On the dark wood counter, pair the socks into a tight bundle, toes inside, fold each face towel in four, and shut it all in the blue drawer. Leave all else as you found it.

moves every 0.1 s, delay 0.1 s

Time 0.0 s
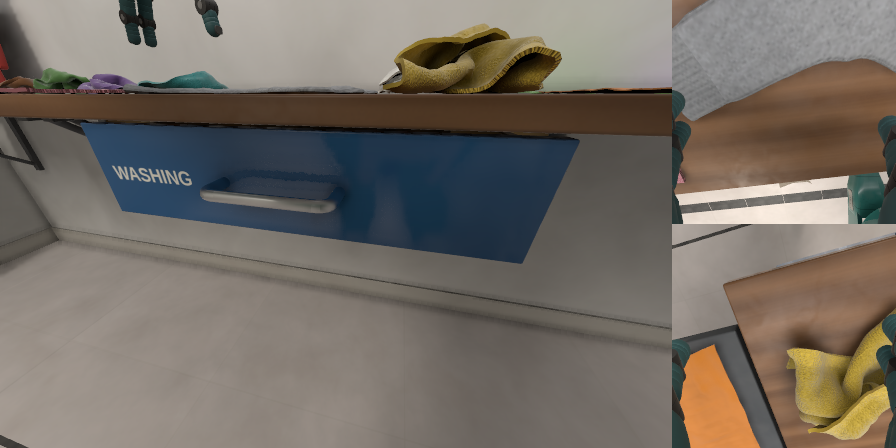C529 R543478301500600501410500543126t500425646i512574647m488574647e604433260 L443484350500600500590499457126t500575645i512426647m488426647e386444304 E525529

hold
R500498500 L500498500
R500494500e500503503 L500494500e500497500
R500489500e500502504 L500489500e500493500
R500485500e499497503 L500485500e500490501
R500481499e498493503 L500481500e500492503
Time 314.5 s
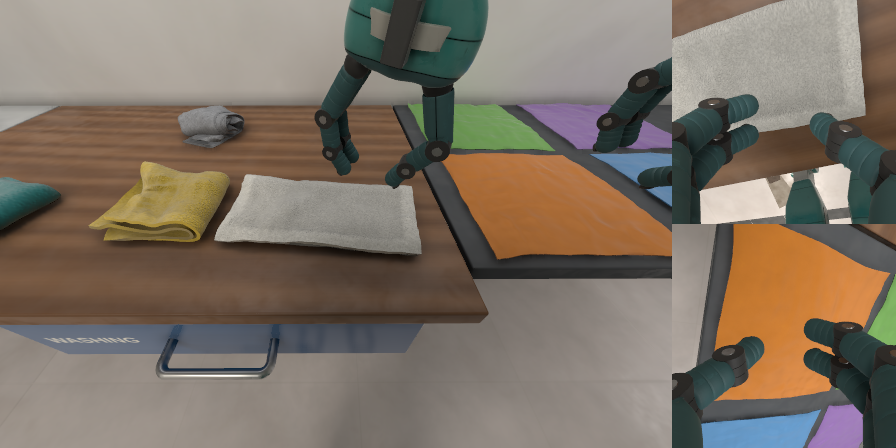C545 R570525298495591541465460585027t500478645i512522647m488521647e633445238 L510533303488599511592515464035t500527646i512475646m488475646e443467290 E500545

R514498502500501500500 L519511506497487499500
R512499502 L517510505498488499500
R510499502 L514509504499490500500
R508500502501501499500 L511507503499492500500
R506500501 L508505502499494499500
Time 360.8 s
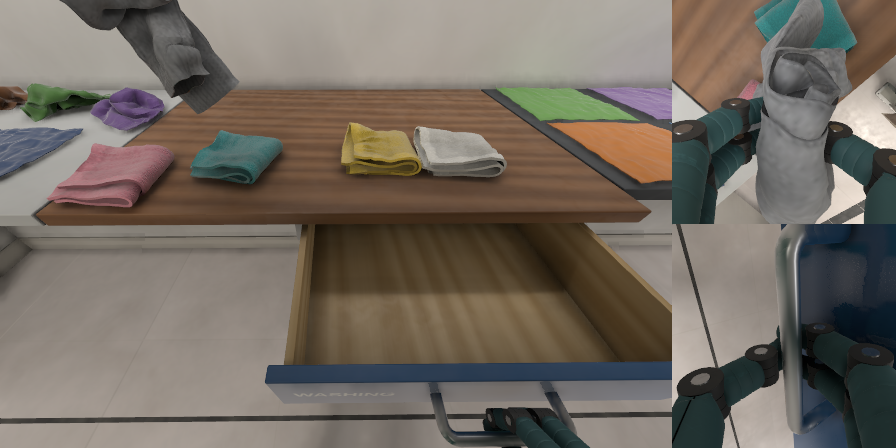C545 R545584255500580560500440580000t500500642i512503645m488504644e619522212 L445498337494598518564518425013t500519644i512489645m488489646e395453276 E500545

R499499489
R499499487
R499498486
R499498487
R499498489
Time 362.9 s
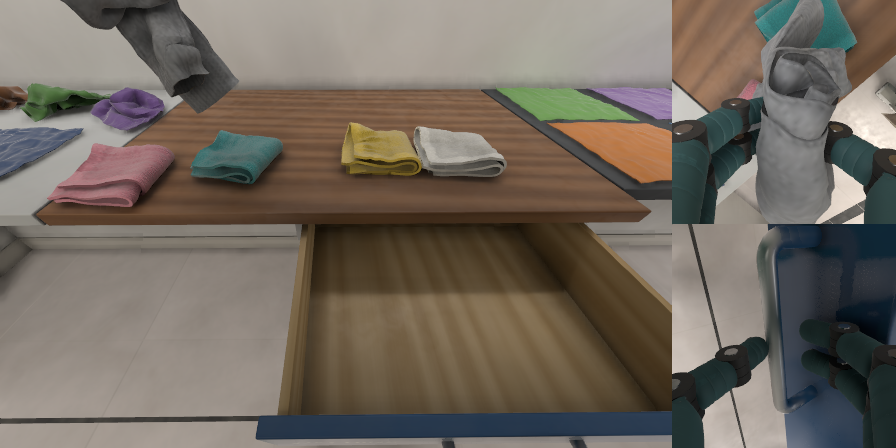C545 R545578245498580560500440580024t500480644i512521646m488522646e620522205 L445498337494598518564518425013t500519644i512489645m488489646e395453276 E500545

R505494498t500499501
Rt500502501
Rt500503501
hold
hold
hold
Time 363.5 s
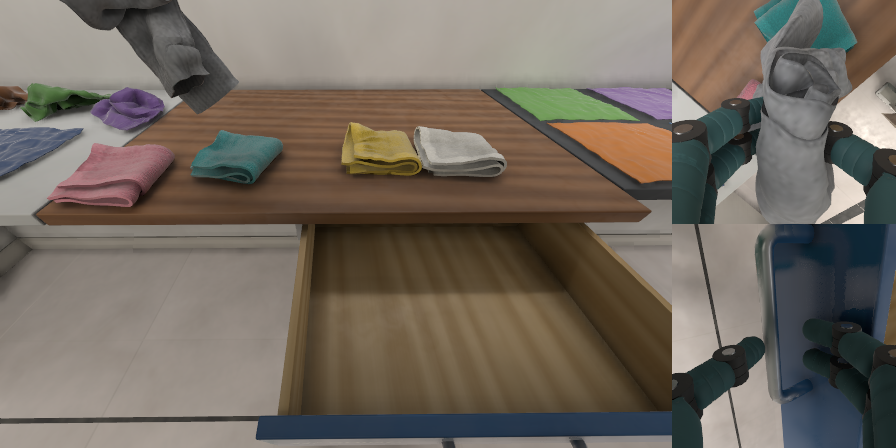C545 R547575244492581558499441581025t500478645i512521647m488520646e625515206 L445498337494598518564518425013t500519644i512489645m488489646e395453276 E500545

Re500500487
R499500500500499501500e498500471
Re496501462
R500500500500500500500e492502460
Re489502460
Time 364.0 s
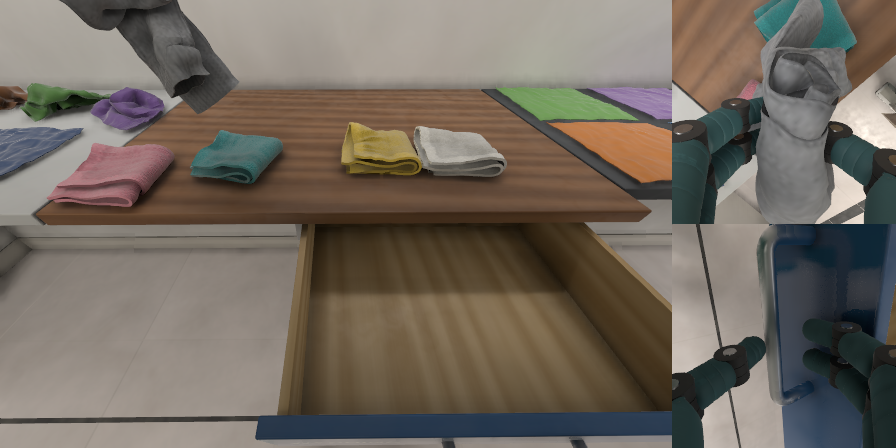C545 R547576244491581558499442581025t500479645i512521647m488520646e624515195 L445499337494598518564518425013t500519644i512489645m488489646e395453276 E500545

Re487501460
Re485501460
R500499500e482501461
Re480500461
Re476500462
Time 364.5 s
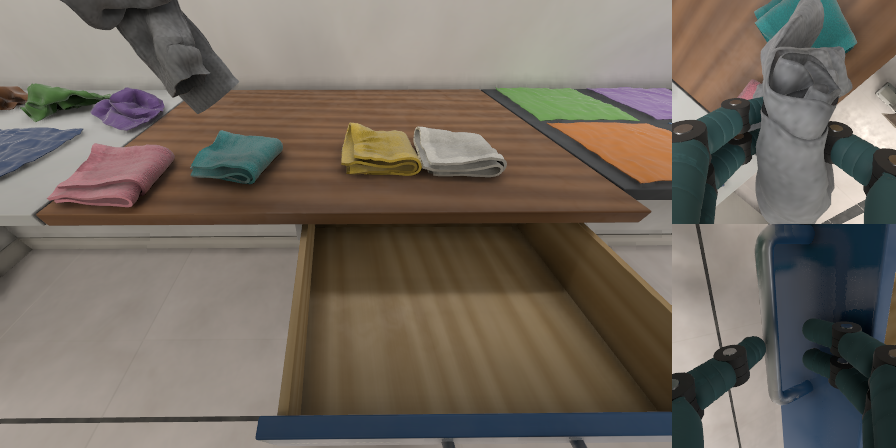C545 R547576244491581558499442581025t500479645i512521647m488520646e617516174 L445499337494598518564518425013t500519644i512489645m488489646e395453276 E500545

Re472500464
Re471499464
Re468499468
Re465498468
Re463498472
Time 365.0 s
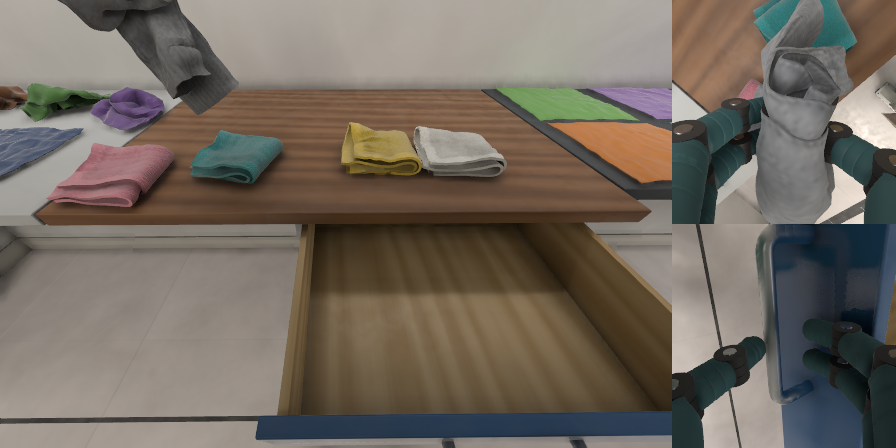C545 R547575244491581558499442581025t500479645i512521647m488520646e602516155 L445498337494598518564518425013t500519644i512489645m488489646e395453276 E500545

Re464497475
Re462497478
R501500500e460496480
Re459496483
Re459495485
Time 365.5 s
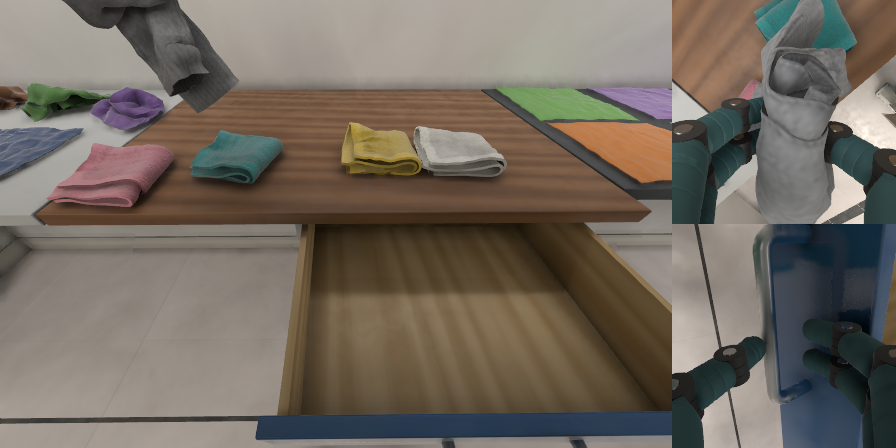C545 R547575244491581558499442581025t500479645i512521647m488520646e581515142 L445498337494598518564518425013t500519644i512489645m488489646e395452276 E500545

Re458495488
Re460495492
R506499501499496503500e496500499 L502500498500499500500
R515498500497491507500 L504502496500498500500
R521496501496487509500 L509502493500497500500
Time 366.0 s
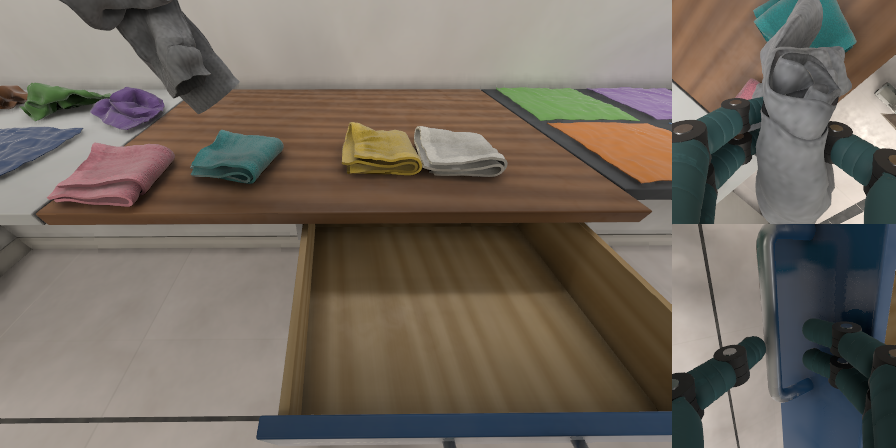C545 R550575244484582556496443582025t500479645i512521647m488520646e572513139 L446498336494598518565518426013t500519644i512489645m488489646e395452276 E500545

R522497500495487510500 L513505490499495500500
R524495500494487509500 L515505487500494500500
R526494499493486508500 L517506485500493500500
R529493499492485508500 L519507483499492500500
R530493499492485508500e563461537 L520508483499491500500
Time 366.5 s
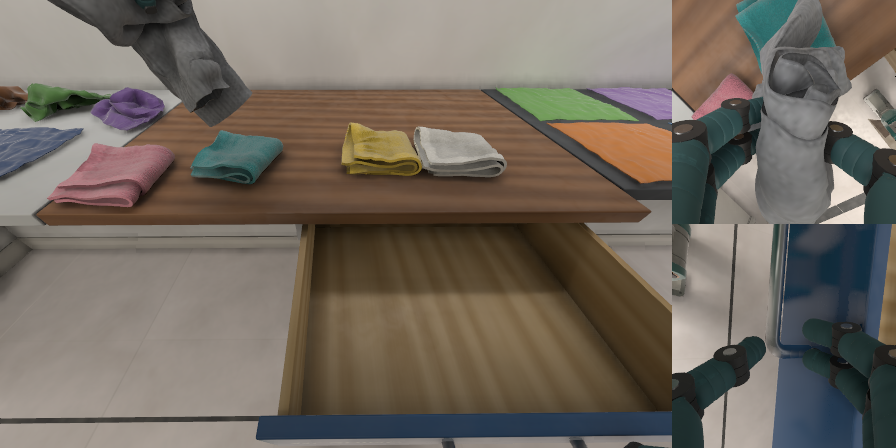C545 R561573243461583540484451586025t500479645i512521647m488520646e606507150 L453501330492598517572517433013t500519644i512489645m488489646e397454277 E500545

R530488500494486506500 L520508483500491500500
R528481502496487503500 L519508483500492500500
R527477503497488501500 L519507484499492500500
R528478503497488500500 L519508484499492500500
R524478507498488499500 L520509484499492500500
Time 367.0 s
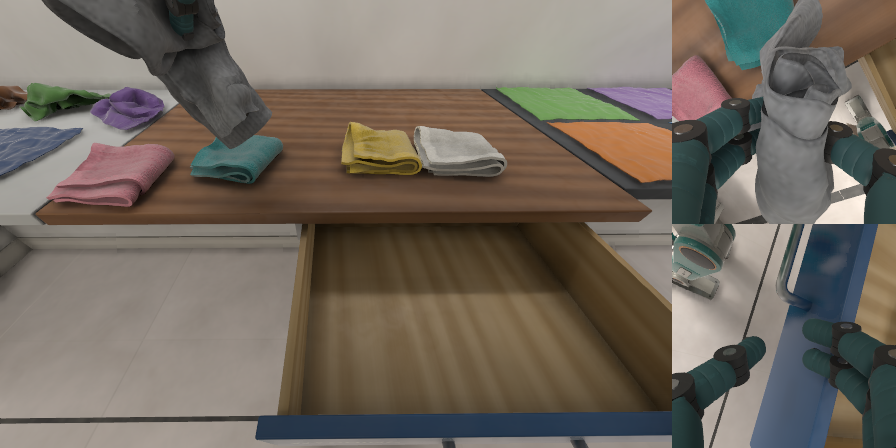C545 R577564244448583521466457584025t500479645i512521647m488520646e631485167 L464505320489598514582517445013t500519644i512489645m488489646e402455281 E500545

R519477513499489497500 L519509485499492500500
R516477517501489496500 L519509485500492500500
R516477518501489495500 L519509485500492500500e514500506
R511480523502490495500 L520510485499492500500e516493506
R504483530503490495500 L520510486499492500500e517494506
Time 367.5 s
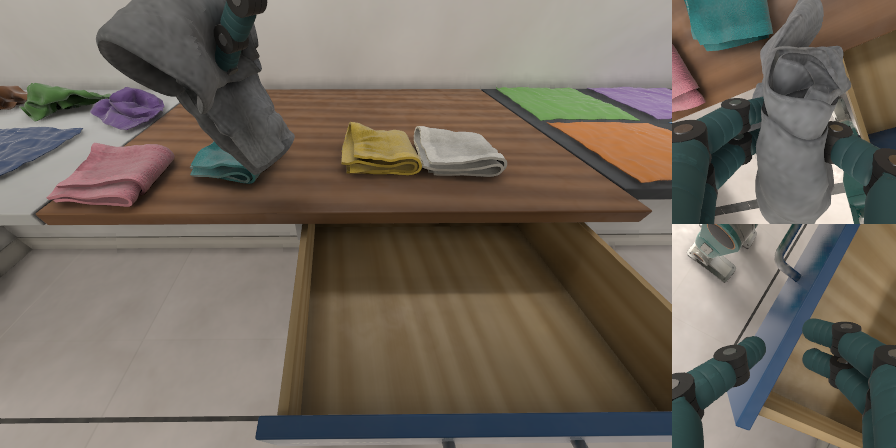C545 R588551251451586510446461574025t500479645i512521647m488520646e638474178 L474510312487598511589517458013t500519644i512489645m488489646e409457285 E500545

R500486534503490495500 L520511486500493501500
R500486536503490495500 L519510486500493501500
R499485536503491495500 L519510485499493501500
R499485535504491494500 L519511486499493501500
R498487535504490494500e500504536 L519511487500493501500
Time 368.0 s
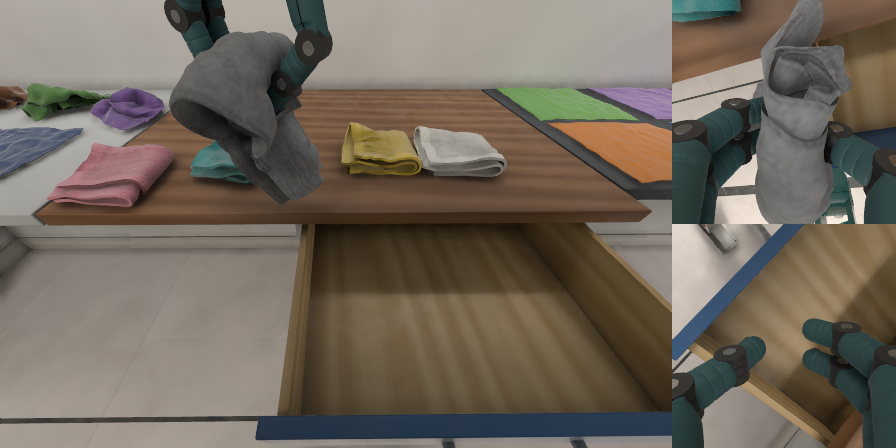C545 R588543270458590507430463561025t500479645i512521647m488520646e642470199 L485516304483598508594518470013t500519644i512489645m488489646e420458288 E500545

R495489536503490495500e498516536 L518511487500494501500
R493490538503490495500e496521538 L518511488500494501500e520497504
R492489541504489495500 L518511488499494501500e521494504
R491488542504489495500 L519512487499493501500e522500503
R491487543504489494500 L520512487500493501500
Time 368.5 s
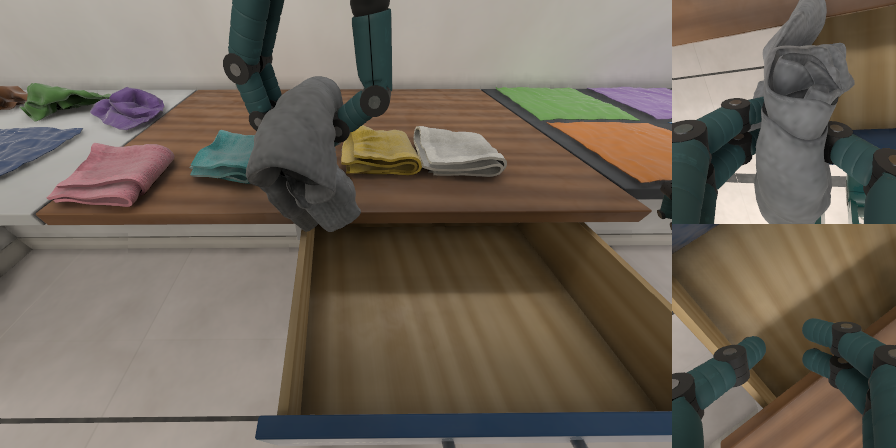C545 R584537293467594504415468541025t500479645i512521647m488520646e639479224 L496523296480598505596521483013t500519644i512489645m488489646e433459291 E500545

R491490542504489494500 L520513487500493501500
R490495540503490496500 L519514487499493501500
R491498538502491497500 L518513488499493501500
R491499537501492498500 L516511489500494501500i500504499
R491500537502492498500 L514510491500495500500
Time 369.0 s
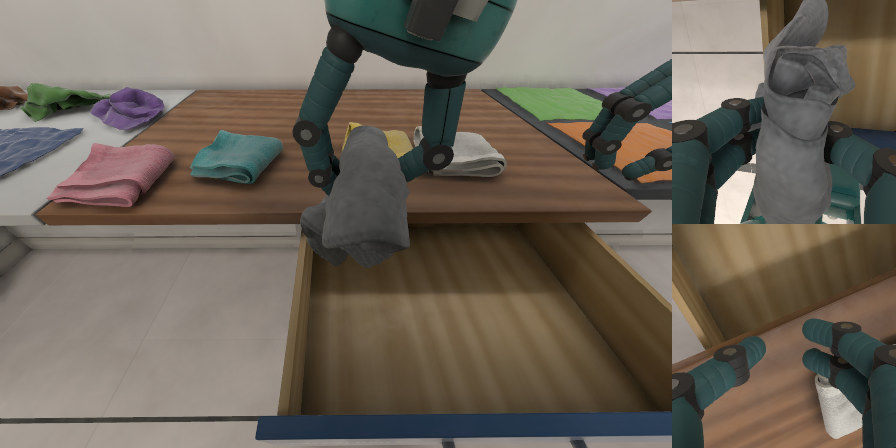C545 R580534314473596502406473523025t500479645i512521647m488520646e629486246 L506530289477597501597523495013t500519644i512489645m488489646e445464291 E500545

R491500537502492498500 L512509493500496500500
R490500537502492497500 L509507494500497500500
R490500538502492497500 L506505496500498500500
R493500530501493498500 L504503498500498500500
R496500515
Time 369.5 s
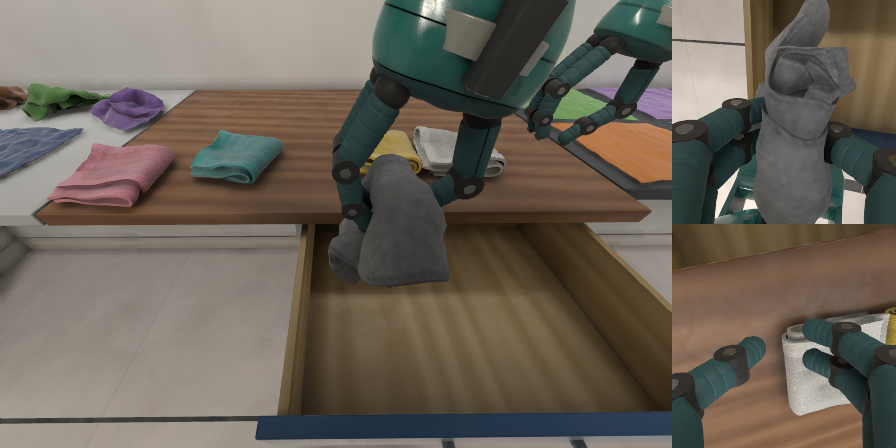C545 R575534334477597501403477508025t500479645i512521647m488520646e616487264 L510534286476597500597524501013t500519644i512489646m488489646e450466291 E500545

hold
hold
hold
hold
hold
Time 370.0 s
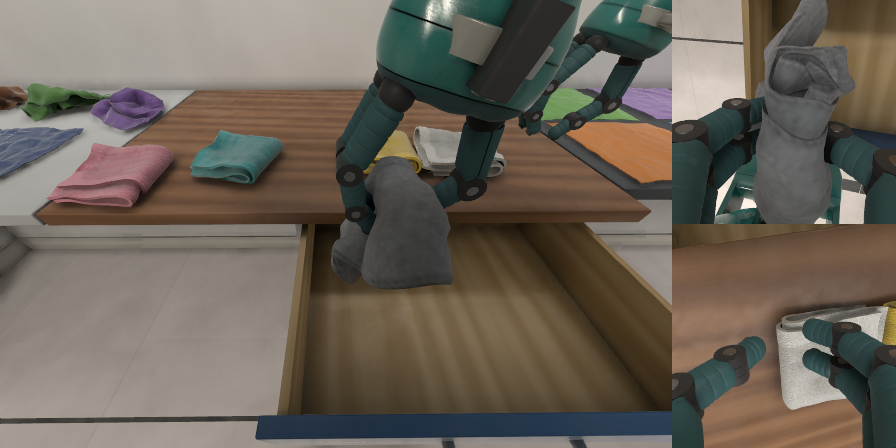C545 R575534334477597501403477507025t500479645i512521647m488520646e615487265 L510534286476597500597524501013t500519644i512489646m488489646e451466291 E500545

hold
R501500500
hold
hold
hold
L503501498
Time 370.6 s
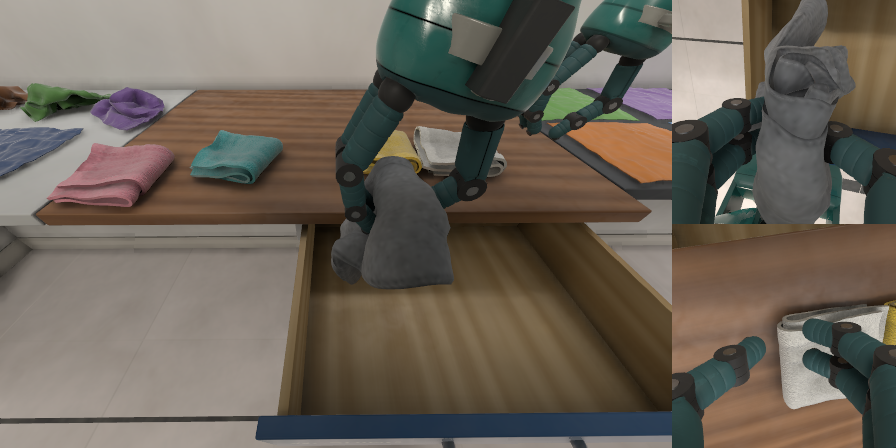C545 R575534334477597501403477508025t500479645i512521647m488520646e615487265 L510534286476597500597524501013t500519644i512489646m488489646e450466291 E500545

L508502497500500501500
L513504495
L516505493
L519508492
L521511492500500501500
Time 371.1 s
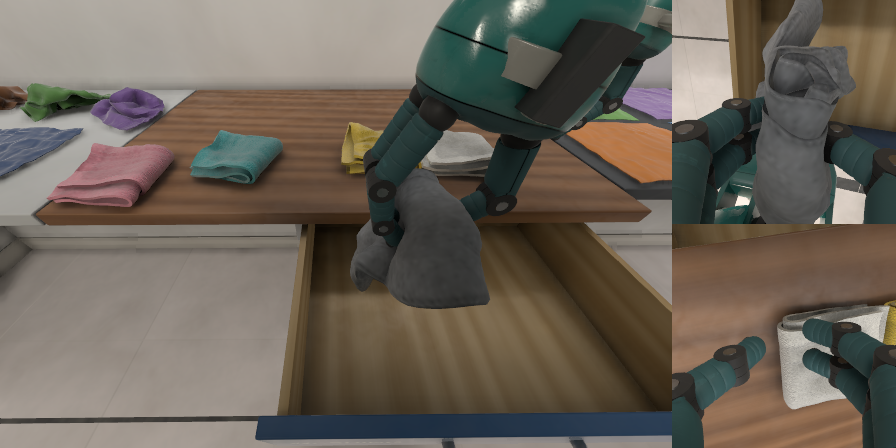C545 R575534334477597501403477508025t500479645i512521647m488520646e615487265 L517536283475597500597525501013t500519644i512489646m488489646e458468289 E500545

L521514492
L519514492
L516515493500500500500
L514517494500500501500
L512519496500500502500
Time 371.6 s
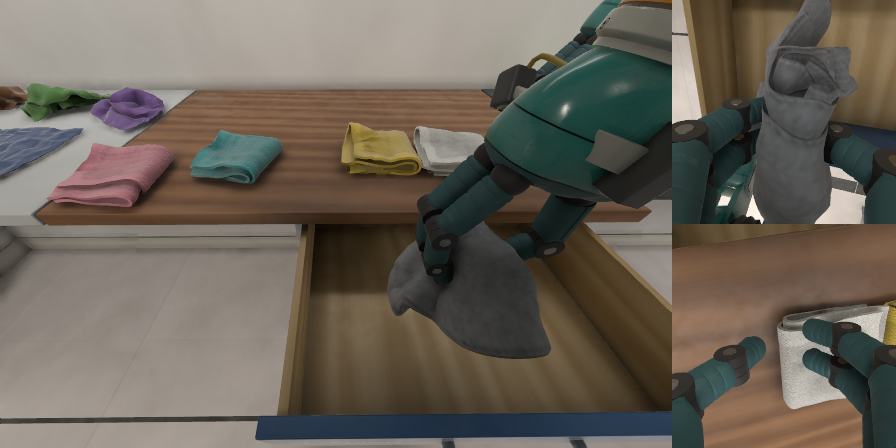C545 R575534334477597501403477508025t500479645i512521647m488520646e615487265 L526543280474597500597526500013t500519644i512489646m488489646e468472286 E500545

L511521496500500502500
L509523497500500502500
L507524497500500503500
L502523499500500505500
L497522501500500507500
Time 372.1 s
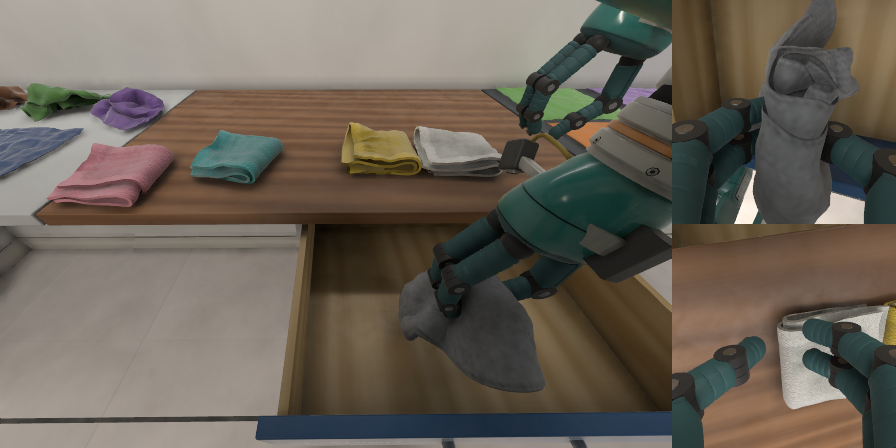C545 R575534334477597501403477508025t500479645i512521647m488520646e615487265 L531555278468595499595532500013t500519644i512489646m488489646e477479281 E500545

L490521502500500508500
L485520502500500508500
L483519504500500508500
L482518504500500509500
L482517504501500509500
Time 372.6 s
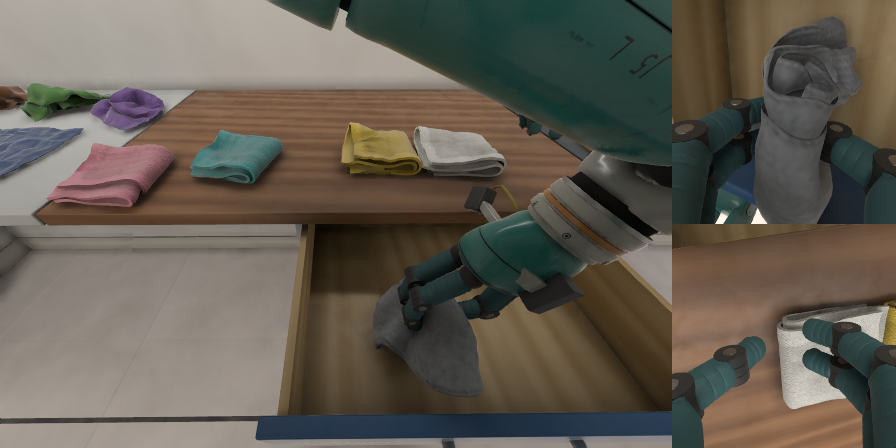C545 R575534334477597501403477508025t500479645i512521647m488520646e615487265 L524566280454589499589546500012t500519644i512489646m488489646e482485277 E500545

L483515505501500508500t500495499
L484513505500500508500
L485511504500500507500
L487509503500500506500m500506499
L489507503500500505500m500505499
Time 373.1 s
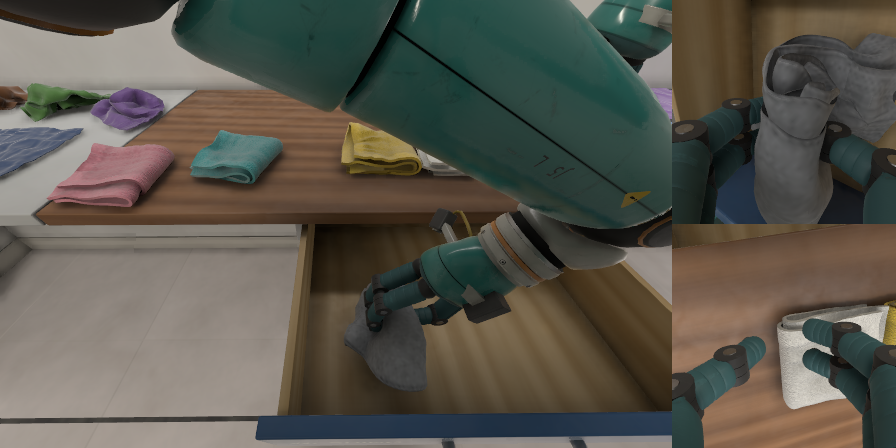C545 R575534334477597501403477508025t500479645i512521647m488520646e615487265 L515574282442581500581558500012t500518644i512489646m488489646e483491273 E500545

L492505503500500503500t500496499
L495503502500500502500t500497499i500503499
Lt500498500m500503499
Lt500499500i500502500
L500500500t500499500m500502499
Lt500499500i500501500
hold
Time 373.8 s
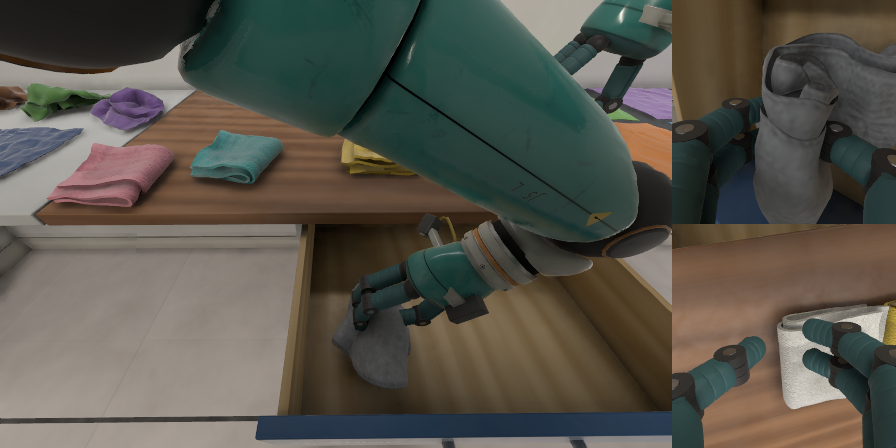C545 R575534334477597501403477508025t500479645i512521647m488520646e615487265 L512576283438579500579562500015t500520645i512488647m488489647e484493272 E500545

Lt500499500
Lt500499500m500502499
Li500501500
Lt500499500m500501500
hold
Lt500499500
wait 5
Le497506499
Le495510498
Le495510498
L499500500500500501500
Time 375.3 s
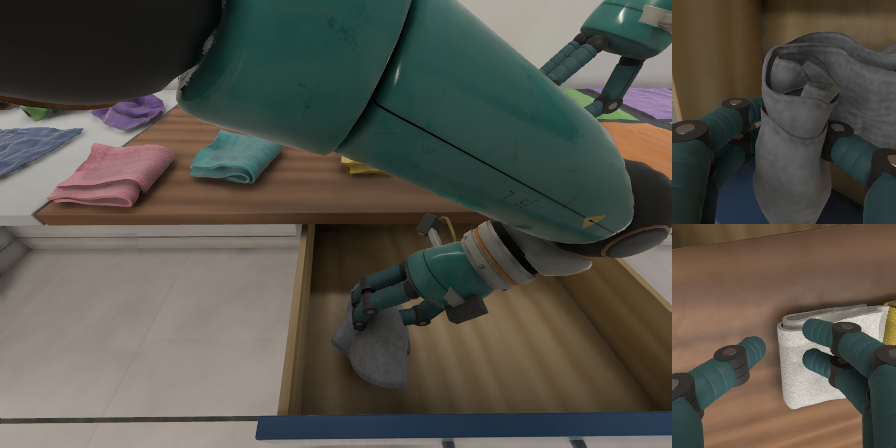C545 R575534334477597501403477508025t500479645i512521647m488520646e615487265 L512576283438579499579562500016t500521646i512488647m488488647e483495272 E500545

L497501501
L495503502500500502500
L493504502500500503500
L492505502500500504500
L491505503500500505500
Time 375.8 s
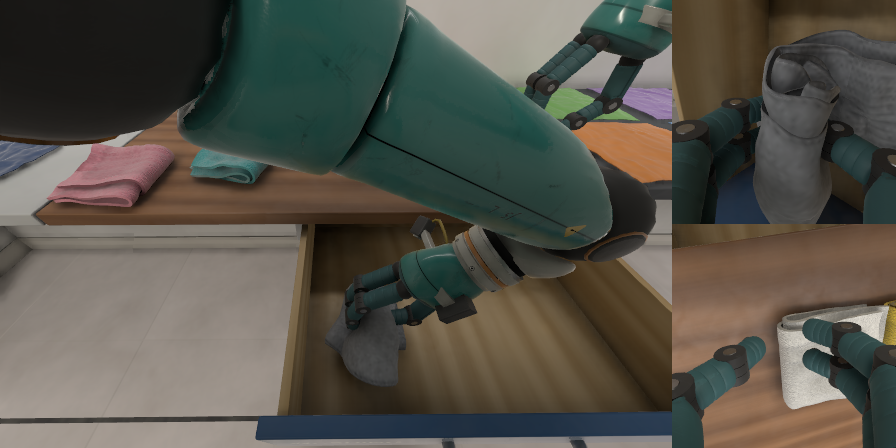C545 R575534334477597501403477508025t500479645i512521647m488520646e615487265 L509577284435576499576565500016t500521646i512488647m488488647e482497271 E500545

L490506504500500505500
L490507504500500505500
L491507503500500504500
L492506502501500504500
L494506502501500504500
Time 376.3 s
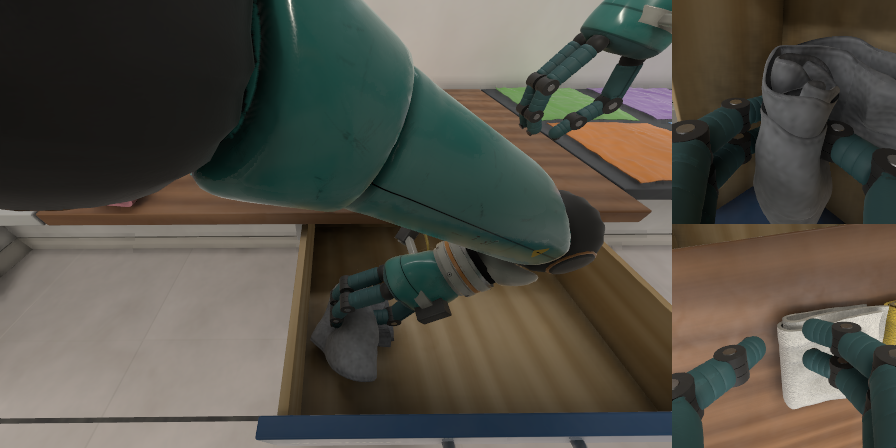C545 R575534334477597501403477508025t500479645i512521647m488520646e615487265 L503580286428570500570572500016t500521646i512488647m488488647e484500267 E500545

L495505501500500503500
L497504501500500502500
L498503502500500502500
L499502500
hold
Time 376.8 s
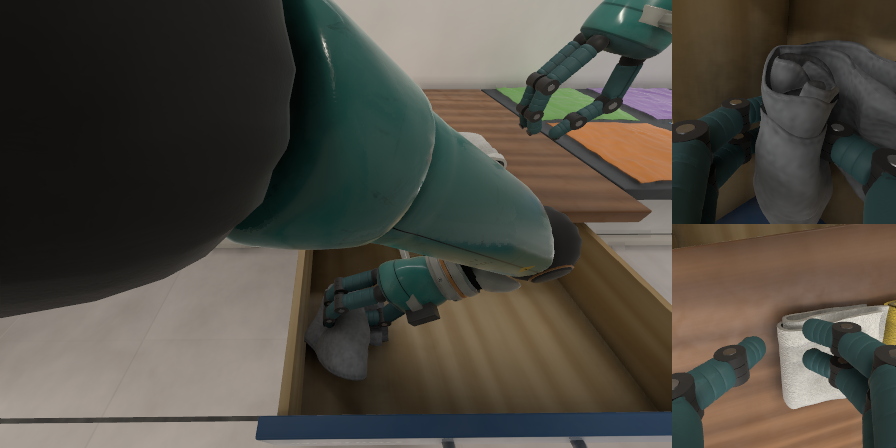C545 R575534334477597501403477508025t500479645i512521647m488520646e615487265 L502582286426567500567575500016t500521646i512488647m488488647e487503264 E500545

hold
hold
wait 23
L501500501500500496500t500499500
L502500501500500492500t500505500i500493500m500494500
L502500501500500491500t500516501i500478501m500479501
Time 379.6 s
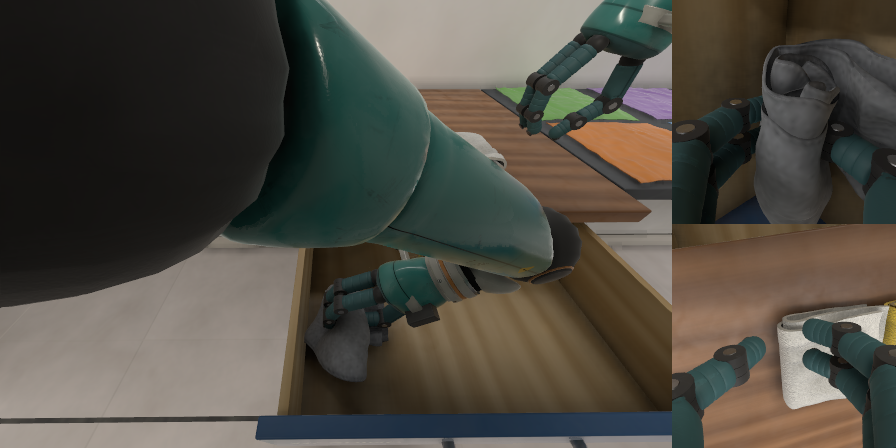C545 R575534334477597501403477508025t500479645i512521647m488520646e615487265 L502583286427568500568573500016t500521646i512488647m488488647e485502265 E500545

L502499500500500492500t500523500i500470500m500470500
L502498500500500492500t500521499i500473499m500473499
L502498500500500491500t500512499
L502499500500500491500t500509499
L502499500500499491500
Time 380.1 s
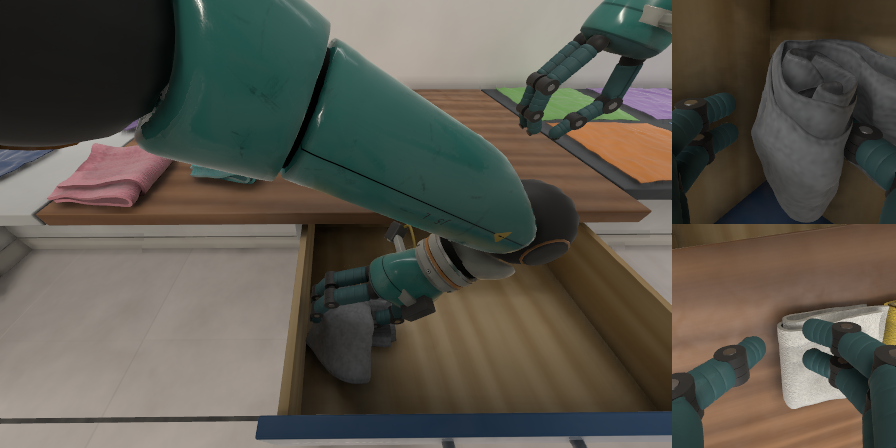C545 R575534334477597501403477508025t500479645i512521647m488520646e615487265 L503582286439579500579561500068t500543646i512458647m488458647e475498274 E500545

L502499500500499492500t500505500
L502498500500500493500t500504500
L502498500500500493500t500500501
L502498500500500493500t500498500
L502499500500500494500
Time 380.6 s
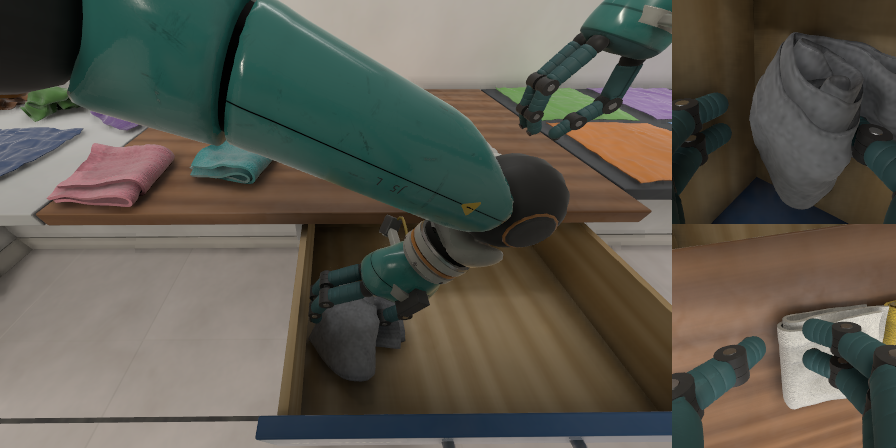C545 R575534334477597501403477508025t500479645i512521647m488520646e615487265 L505581286452588500588548501077t500549645i512455646m488455647e467496279 E500545

L502499500500500495500
L502499500500500495500
L502499499500500496500
L501499500500500496500
L502499500500500495500
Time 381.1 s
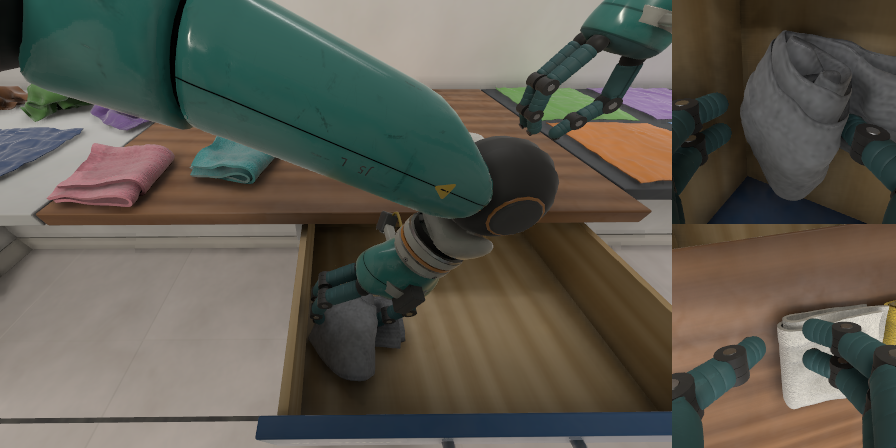C545 R575534334477597501403477508025t500479645i512521647m488520646e615487265 L506581286461592500592539501074t500546645i512455646m488455647e462495281 E500545

L502499499500500496500
L502499499500500497500
L502499500500500497500
L501499500500500497500
hold
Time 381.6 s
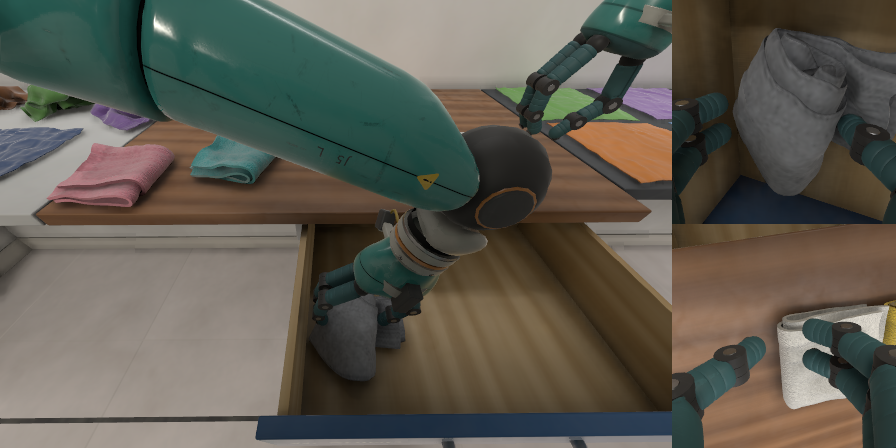C545 R575534334477597501403477508025t500479645i512521647m488520646e615487265 L507580286468595500595532501074t500546645i512455646m488455647e458494283 E500545

hold
hold
L506498501500500499500
L513497501500500498500
L516498500500500497500
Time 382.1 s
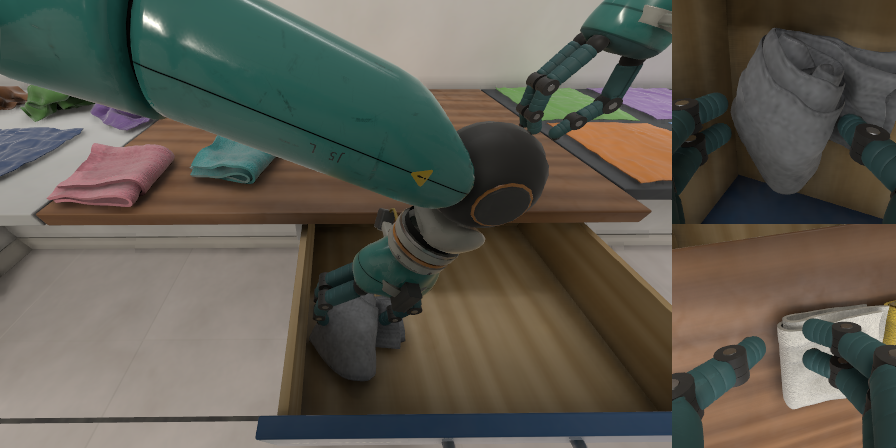C545 R575534334477597501403477508025t500479645i512521647m488520646e615487265 L509580286470595500595530501074t500546645i512455646m488455647e459494283 E500545

L516500499
L514503500500500498500
L513506500500500497500
L513506500
L514503500500500498500
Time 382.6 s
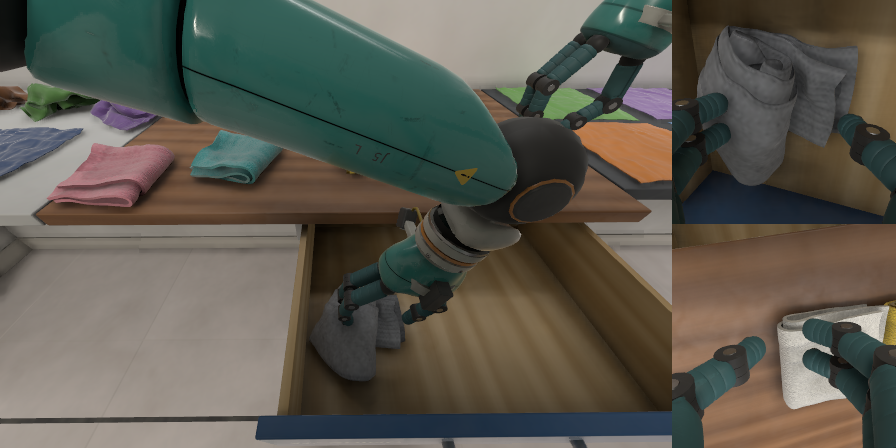C545 R575534334477597501403477508025t500479645i512521647m488520646e615487265 L516581286474596500596526501074t500546645i512455646m488455647e463495281 E500545

L516501500
L516500500
L516500500
L516500500
L516500499
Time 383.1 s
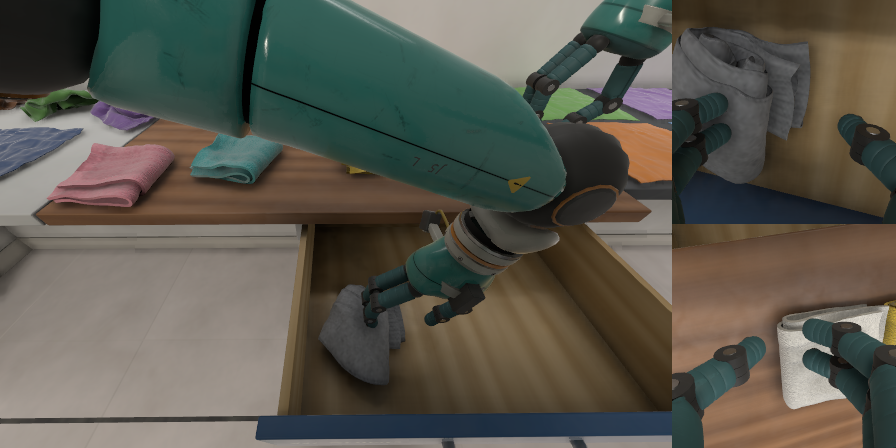C545 R575534334477597501403477508025t500479645i512521647m488520646e615487265 L525582286475597500597525501074t500546645i512455646m488455647e471496278 E500545

L515500499
L515500500
L514499500
L512498500
L509498500
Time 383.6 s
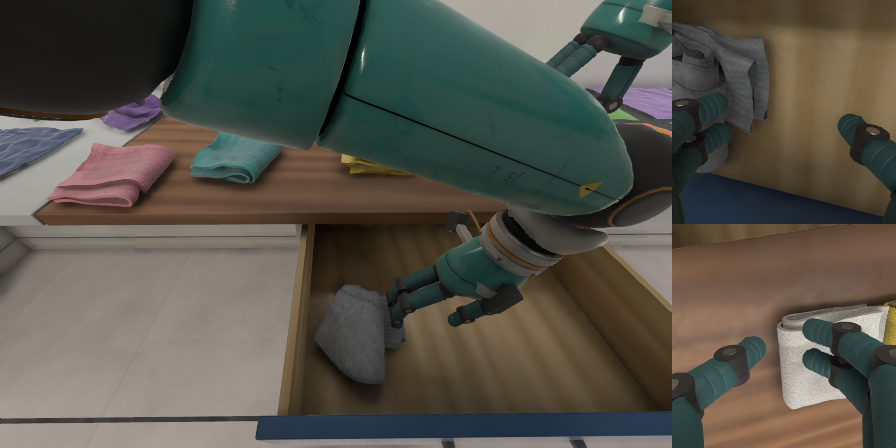C545 R575534334477597501403477508025t500479645i512521647m488520646e615487265 L534581286475597500597525501074t500546645i512455646m488455647e481496272 E500545

L505499500
hold
hold
hold
hold
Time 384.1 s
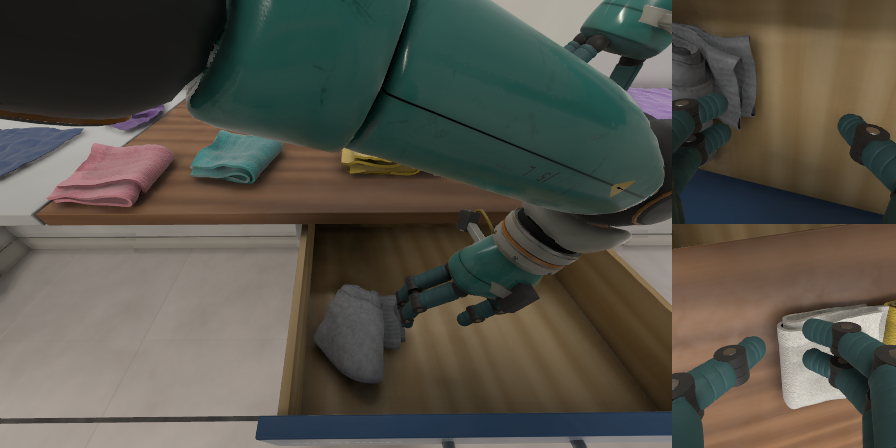C545 R575534334477597501403477508025t500479645i512521647m488520646e615487265 L536581286475597500597525501074t500546645i512455646m488455647e482496271 E500545

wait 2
R500500502t500494500i500506500m500506500 L500495500t500494500i500506500m500506500
R499500504t500488500i500511500m500511500 L500488501499500499500t500488500i500512500m500512500
R497500507501500500500t500489500 L498480501t500488500i500512500m500512500
R495501509501499499500m500507500 L496474501500500499500t500498500i500502500m500502500
R495501510 L494468502t500495499i500504499m500504499
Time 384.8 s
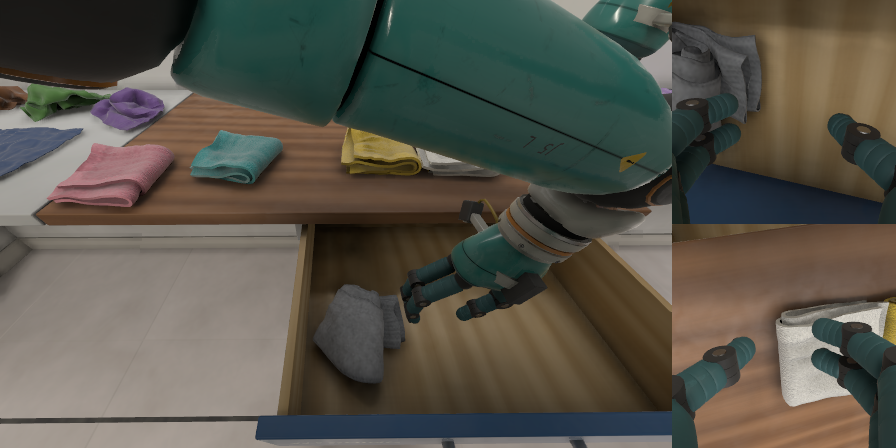C545 R574534336477597502403477507042t500470645i512529647m488529646e614487266 L535576286476597499597524501056t500537645i512463647m488464647e480493274 E500545

R495501512 L491465503500501499500t500499500i500501500m500501500
R496503513 L488464503t500495500i500504500m500505500
R496504513 L485465505500502499500t500498500m500502500
R497505513 L481466508500503499500t500498500m500502500
R497505514 L477467509499503500500t500494499i500504499m500504499
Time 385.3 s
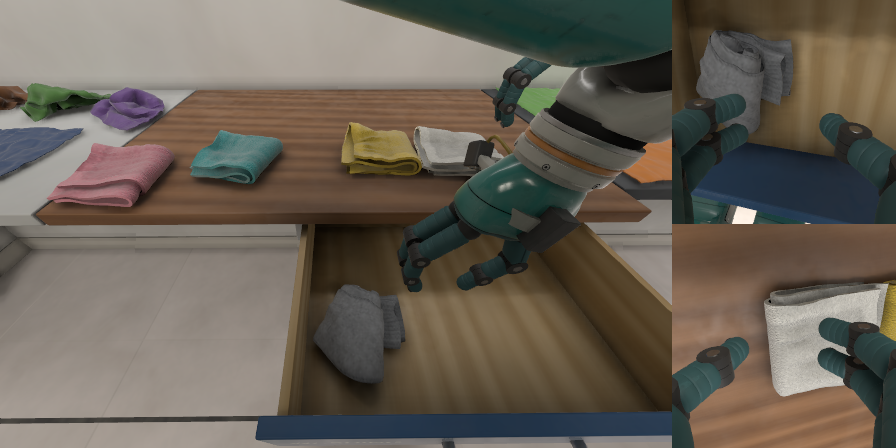C545 R572536343478598501403478506047t500467645i512531647m488531646e607486272 L529556288479598501598521498048t500533645i512467646m488468646e467481285 E500545

R498506513 L474469511499503500500t500500501i500501500m500501500
R498507511 L472473513t500501500
R498508508 L472478514500502500500m500498501
R499507506 L473483515500503500500
R499507506 L473485518500503500500t500501500m500499500
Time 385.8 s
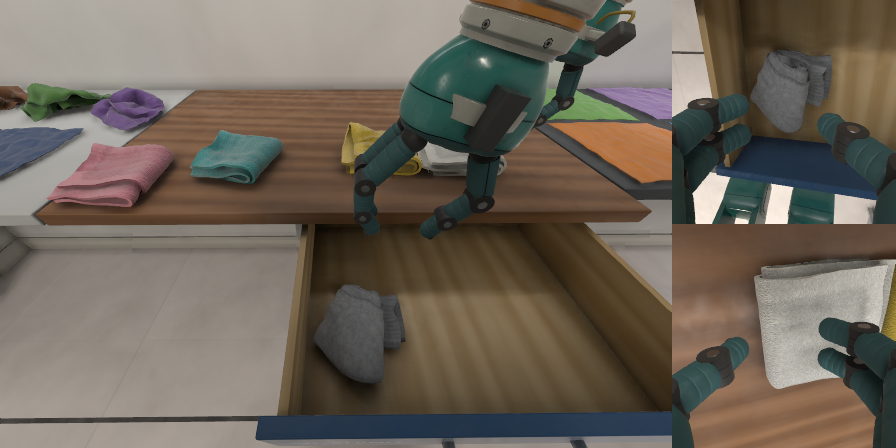C545 R571539349478598501403478507047t500467645i512531647m488531646e602486275 L516542294480598501598520494046t500532645i512469646m488469646e454473290 E500545

R499507506 L472486521500503500500
R499508505 L471488523499503500500
R499508504 L470489526499503501500
R499508504 L470490528500503501500
R500508503 L471492529500503500500
